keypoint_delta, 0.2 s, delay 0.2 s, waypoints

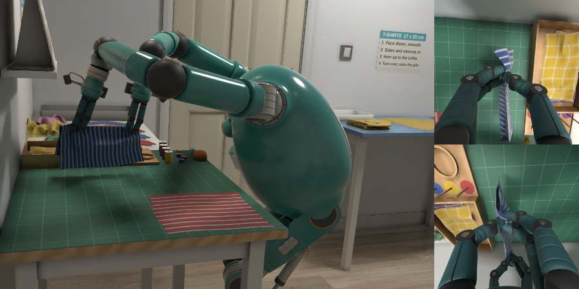R -243 270 1347, -24 97 -5, 33 3 -94, 0, tips 0 -11 142, 12 3 142, -12 -2 145. L -386 260 1298, -34 94 -7, -32 -4 95, 0, tips 0 0 144, 12 -10 147, -12 -14 144. Base. Camera 412, 1 22 98, 100 -6 0

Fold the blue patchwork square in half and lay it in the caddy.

R471506494485496503485497503t500516492i500495498m500485491 L471508500478490499478491499t500480487i500522490m500508497 B500499500
